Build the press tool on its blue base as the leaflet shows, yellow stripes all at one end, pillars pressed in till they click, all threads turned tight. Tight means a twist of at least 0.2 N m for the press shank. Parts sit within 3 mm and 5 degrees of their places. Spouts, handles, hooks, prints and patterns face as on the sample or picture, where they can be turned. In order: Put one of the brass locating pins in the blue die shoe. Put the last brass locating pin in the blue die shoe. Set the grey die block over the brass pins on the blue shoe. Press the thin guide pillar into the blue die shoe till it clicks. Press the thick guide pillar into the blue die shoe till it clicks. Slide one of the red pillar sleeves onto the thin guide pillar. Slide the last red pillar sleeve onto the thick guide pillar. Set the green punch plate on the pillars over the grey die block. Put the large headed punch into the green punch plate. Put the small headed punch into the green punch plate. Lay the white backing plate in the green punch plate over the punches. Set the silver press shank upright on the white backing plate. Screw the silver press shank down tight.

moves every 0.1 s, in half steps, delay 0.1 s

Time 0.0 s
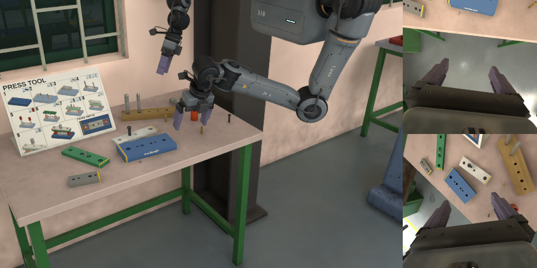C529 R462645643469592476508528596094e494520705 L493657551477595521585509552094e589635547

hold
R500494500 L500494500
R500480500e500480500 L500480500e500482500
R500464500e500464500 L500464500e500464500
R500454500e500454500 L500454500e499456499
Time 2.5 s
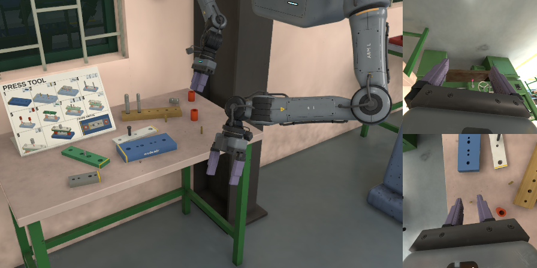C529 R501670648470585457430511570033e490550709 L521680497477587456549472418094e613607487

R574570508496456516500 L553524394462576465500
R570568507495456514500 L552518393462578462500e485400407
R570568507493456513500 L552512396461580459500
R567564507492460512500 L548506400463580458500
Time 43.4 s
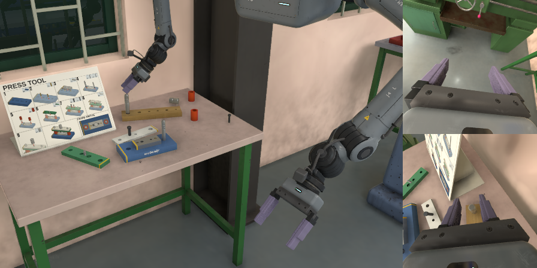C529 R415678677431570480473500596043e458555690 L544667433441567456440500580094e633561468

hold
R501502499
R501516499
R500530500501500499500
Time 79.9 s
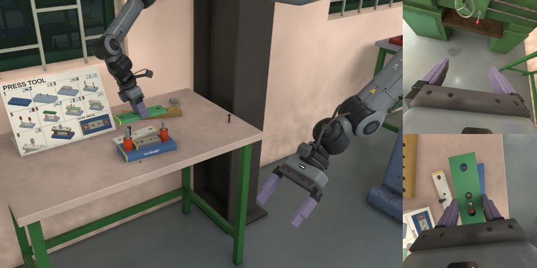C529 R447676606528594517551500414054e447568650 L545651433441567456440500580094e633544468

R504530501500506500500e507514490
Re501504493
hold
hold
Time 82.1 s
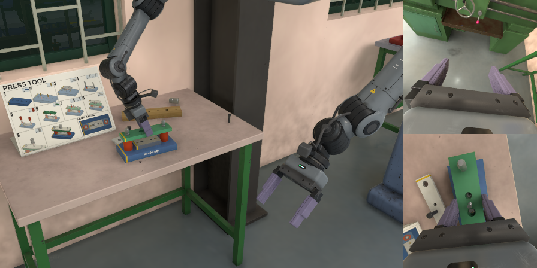C529 R449693606530594516548500412054e452577642 L544651433441567456440500580094e633544468

hold
hold
R499492499500500500500
hold
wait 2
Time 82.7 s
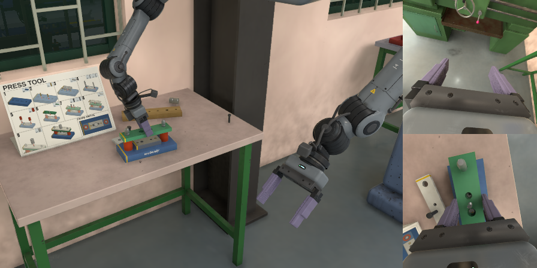C529 R449693606530594516548500412054e452577642 L545651433441567456440500580094e633544468

R497500500500500500510
hold
hold
hold
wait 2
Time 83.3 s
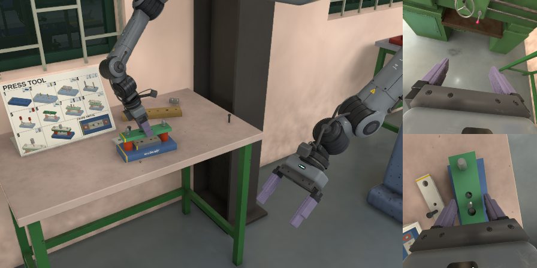C529 R448693606530594516548500412064e452577642 L544651433441567456440500580094e633544468

hold
R500484503500496500500
R499464504501492499479
R491454510501474496500
R485452516504452493500
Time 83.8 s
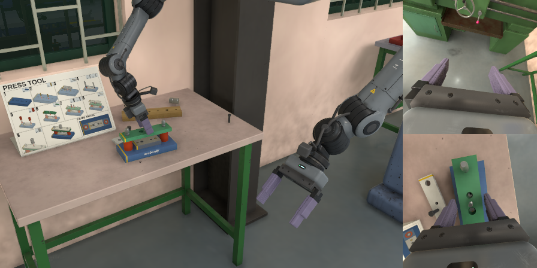C529 R448688607530594518553500415064e450574644 L544651433440567456440500580094e633544468

R483462522507440493500
R481480523510436493500e478478461
R483494525511436494500e478476450
R478498524510436495500e487486458
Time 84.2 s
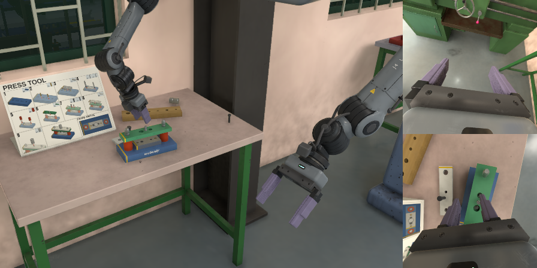C529 R444682612522591535585499448043e445569637 L544651433441567456440500580094e633544468

R478504524511436497500
R480510525513436498500
R478512524511436500500
R478514524510436501500
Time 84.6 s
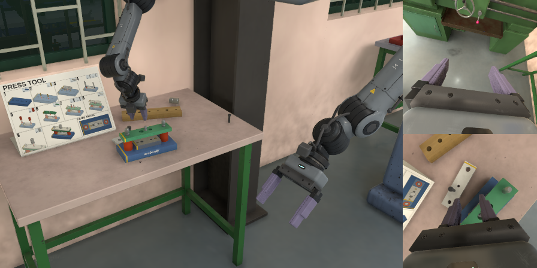C529 R440683617503587549600499495043e445569631 L544651433441567456440500580094e633544468

R480514522511436502500
R480516519510436504500
R477516519509436505500
R477516522510436507500
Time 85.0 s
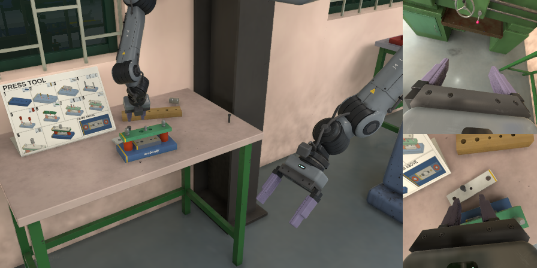C529 R435686622476583551590500543043e446570631 L544651433441567456440500580094e633544468

R478516521509434508500
R480516519506436508500
R478516521506436508500
R480516519505436510500
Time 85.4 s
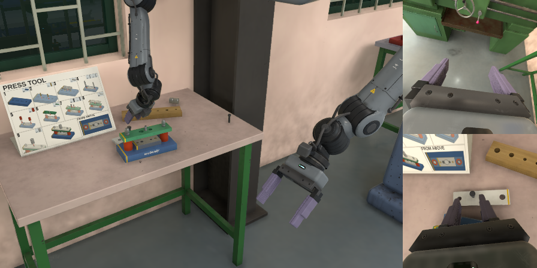C529 R430690626451578540563500578043e445569634 L544651433441567456440500580094e633544468

R481516518503436511500e489484506
R481514518502438510500e493490499
R485512516502448507500e499498507
R488508508500462506500e507506528
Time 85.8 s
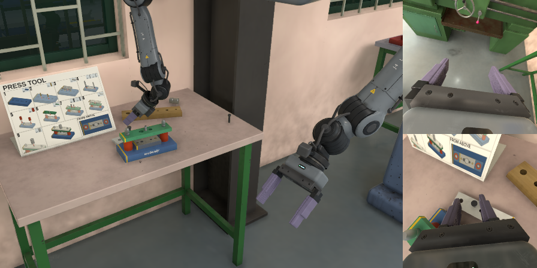C529 R426693630432572514519500598043e444566635 L544651433441567456440500580094e633544468

R493504505499478504500e508508529
Re503504514
hold
hold
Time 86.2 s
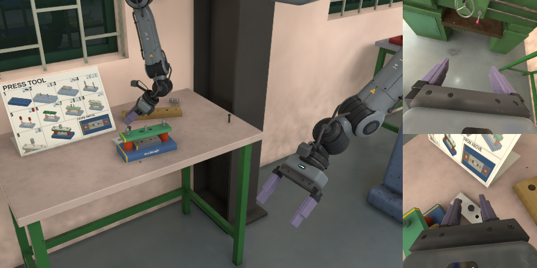C529 R424694632429570501501500600043e445568639 L544651433441567456440500580094e633544468

hold
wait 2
R503502500
hold
hold
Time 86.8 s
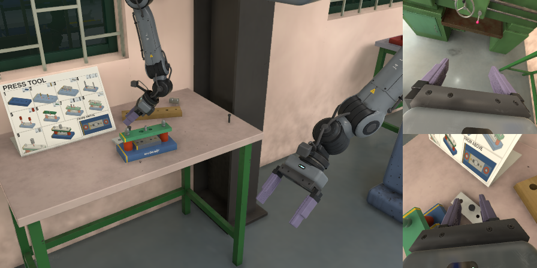C529 R424694632429570501501500600043e445568639 L544651433441567456440500580094e633544468

hold
R499510499
R499520499500498500500e513518504
R500524500e516522506
R500522503e514520505
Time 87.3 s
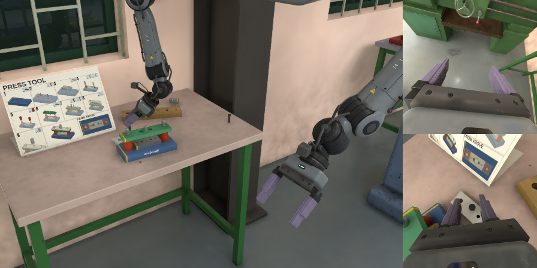C529 R424697631429570500500500600043e446570639 L544651433441567456440500580094e633544468

R499516501e512514505
R500510500e510510507
hold
hold
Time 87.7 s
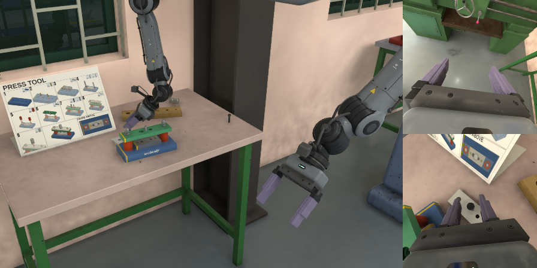C529 R424700632429570500500500600043e449573641 L544651433441567456440500580094e633544468

hold
R500500500500500500465
hold
hold
hold
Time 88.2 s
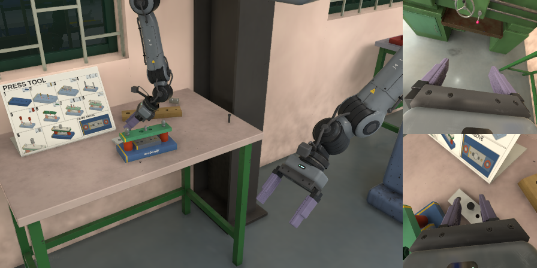C529 R424700632429570500500500600037e449573641 L544651433441567456440500580094e633544468

hold
hold
hold
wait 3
R500476500e488482513
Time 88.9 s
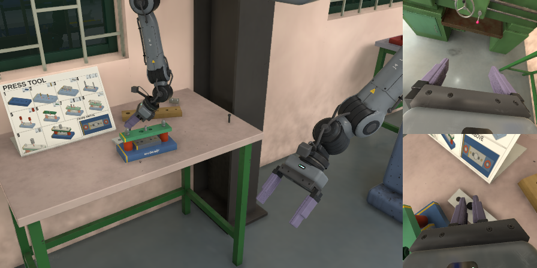C529 R424700632429570500500500600017e449573641 L544651433441567456440500580094e633544468

R501448496500498500500e476460529
R505424486500492500500e472446539
R517414470500484500500e476444538
R529422451500476500500e484460523
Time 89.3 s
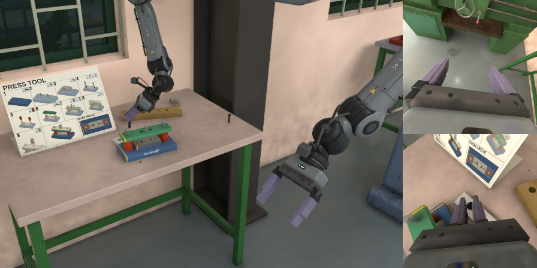C529 R426685628429571496494500600017e444562649 L544651433440567456440500580094e633544468

R535438438499470501500e490480505
R539458430499466501500e498500493
R542472427499462501500e502510489
R543482426499462501500e505516491
